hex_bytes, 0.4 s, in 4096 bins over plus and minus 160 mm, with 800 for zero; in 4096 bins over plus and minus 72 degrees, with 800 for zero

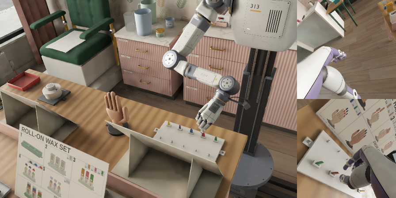R 179 849 823, -33 94 10, -57 -11 -81, 4, tips 15 33 125, 15 61 125, 7 43 74, -10 40 66, -21 39 59. L 507 483 654, 0 100 0, 17 0 99, 96, tips 15 12 123, 21 -106 124, 4 -106 125, -13 -107 122, -28 -104 102. Base. Camera 913, -5 62 78, 100 8 0

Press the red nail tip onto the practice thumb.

85D7E08B47FF7FA806F52800800800800800800800800800800800800800800800800800800800800800000800800800800800800800800800800800800800800800800800800
